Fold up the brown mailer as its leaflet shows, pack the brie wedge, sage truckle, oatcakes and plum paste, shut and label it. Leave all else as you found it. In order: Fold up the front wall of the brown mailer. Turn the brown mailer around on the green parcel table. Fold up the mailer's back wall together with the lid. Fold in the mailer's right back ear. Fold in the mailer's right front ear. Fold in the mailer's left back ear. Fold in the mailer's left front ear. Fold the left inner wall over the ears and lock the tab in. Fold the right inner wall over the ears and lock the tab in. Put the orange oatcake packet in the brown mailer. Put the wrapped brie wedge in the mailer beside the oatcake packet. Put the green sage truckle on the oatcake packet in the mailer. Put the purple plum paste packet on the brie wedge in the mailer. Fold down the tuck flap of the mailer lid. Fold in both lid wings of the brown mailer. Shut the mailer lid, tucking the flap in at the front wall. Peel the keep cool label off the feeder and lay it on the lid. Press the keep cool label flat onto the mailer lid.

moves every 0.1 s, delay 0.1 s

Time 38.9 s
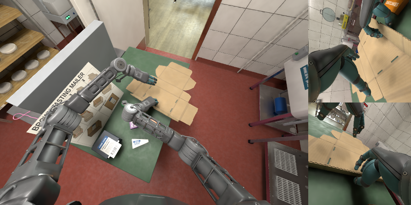C566 R496669321517596521575474560031t514520624i528562624m503568625r487569621e546635247 L488652359528585545412504548096t515512623i521395625m504394626r487393622e408607277 E505566

Ri496506500
Ri497503500
hold
R500499500500499500500i499501500
R500493497497494503500e515499505
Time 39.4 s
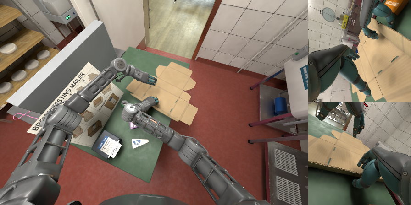C566 R496669321516596521575474560045t515517624i522576625m503577625r488578621e546635247 L488652359528585545412504548096t515512623i521395625m504394626r487393622e408607277 E505566

R501485492494488507500e530498510
R506474484491480512500e546501505
R511466476490475517500e553507493
R525467471496481521500e560513477
R539474469503491523500e564516462
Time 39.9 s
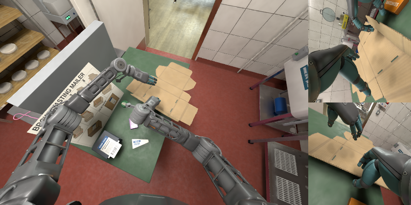C566 R497657314492599511557495582045t515517624i521577625m503577625r488578621e562636248 L488653359528585545412504548096t515512623i521395625m504394626r487393622e408607277 E505566

R549481470506499524500e566513450
R552484472507503525500e566506442 L501501498
R555488482506505525500 L509506488500497500500
R557492493503505525500 L518514477500495500500
R559497504500505525500 L524519468500494500500
